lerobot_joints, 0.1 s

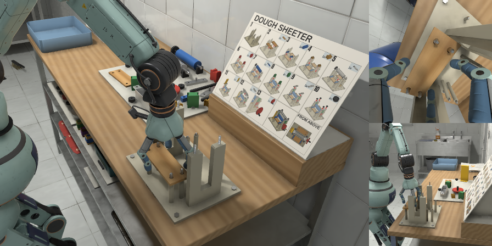R joints 51 30 96 14 48 -59, 344 -400 102, 9 2 -100, 100 -2 9, 92, tips 0 -55 147, 44 28 146, -46 29 146. Torso joints 280. Base. Camera 13 -978 660, 46 69 -56, 84 -54 2
{"j1.pos": 50.7, "j2.pos": 30.3, "j3.pos": 95.7, "j4.pos": 14.4, "j5.pos": 47.7, "j6.pos": -59.0, "grip.pos": 65, "thumb_x.pos": 0.0, "thumb_y.pos": -55.3, "thumb_z.pos": 146.7, "index_x.pos": 43.8, "index_y.pos": 27.6, "index_z.pos": 146.2, "middle_x.pos": -46.3, "middle_y.pos": 28.7, "middle_z.pos": 146.2, "t1.pos": 280.0, "forward.pos": 0.0, "left.pos": 0.0, "turn_left.pos": 0.0}

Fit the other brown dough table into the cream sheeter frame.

{"j1.pos": 50.7, "j2.pos": 30.3, "j3.pos": 95.6, "j4.pos": 14.4, "j5.pos": 47.7, "j6.pos": -59.0, "grip.pos": 64, "thumb_x.pos": 0.0, "thumb_y.pos": -52.9, "thumb_z.pos": 146.7, "index_x.pos": 46.3, "index_y.pos": 26.6, "index_z.pos": 147.1, "middle_x.pos": -46.4, "middle_y.pos": 27.9, "middle_z.pos": 146.8, "t1.pos": 280.0, "forward.pos": -0.1, "left.pos": 0.0, "turn_left.pos": 0.0}
